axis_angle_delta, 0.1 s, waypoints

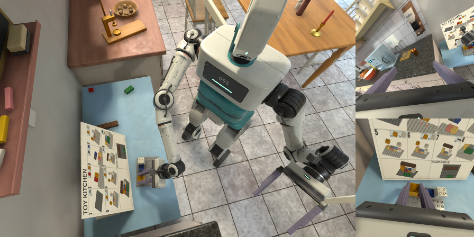R 620 -60 71, 52 -49 -70, -68 -73 0, 30. L 397 406 406, 92 -13 -37, -30 -85 -43, 128. Base. Camera 626 170 1078, -35 -29 -89, -68 73 3

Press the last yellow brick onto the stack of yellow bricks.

right position: 0.0 0.0 -0.1; rotation: 0.43 0.87 -0.25 1.1; gripper: 4.6
left position: 0.0 0.0 0.0
base: 0.0 0.0 0.0
